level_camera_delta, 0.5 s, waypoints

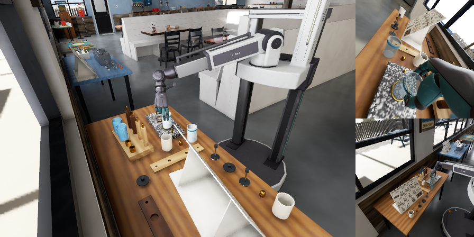R -95 576 953, 0 100 1, 11 1 -99, 52, tips 16 13 122, 24 82 123, 6 80 123, -8 29 65, -17 31 57. Base. Camera 683, -2 53 85, 100 4 0

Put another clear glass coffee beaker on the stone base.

R500497500500500500520t500491500i500509499m500512500r499502511l500501511
